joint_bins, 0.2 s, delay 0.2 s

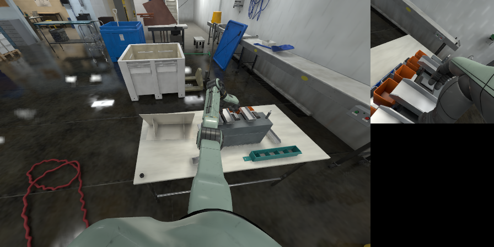R joints -26 62 46 -40 -91 64, 838 221 310, 7 -7 -100, 70 -70 10, 68, tips 19 9 148, 31 97 150, 8 96 150, -14 48 79. Torso joints 659. Base. Head 37 45. Camera 95 49 881, 57 42 -71, 60 -80 0

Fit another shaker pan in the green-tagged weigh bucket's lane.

127 113 165 128 118 108 166 128 130 128 128 129 128 128 128 127 128 128 128 128 128 128 128 128 128
